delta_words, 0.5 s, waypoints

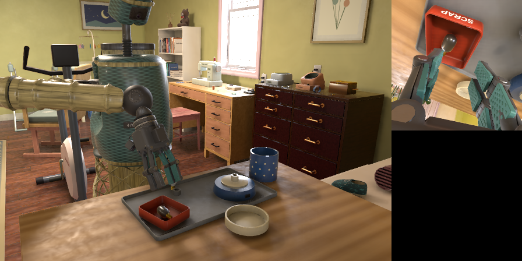R -80 346 748, 36 84 -40, 67 7 74, 50. Camera 443, 0 27 96, 100 0 0

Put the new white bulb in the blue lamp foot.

R right 12 up 8 away 106 tipaway 16 ccw 21 tipleft 23
